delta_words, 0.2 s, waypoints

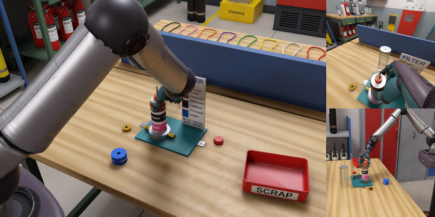R -42 626 895, -46 86 20, 39 0 92, 27, tips 15 17 124, 15 74 126, 7 45 64, -10 42 57, -22 41 52. Base. Camera 762, -3 59 81, 100 5 0

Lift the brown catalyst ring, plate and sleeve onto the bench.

R up 15 close 15t501507499i501491498m500500500r500500500l500500500 B500500500
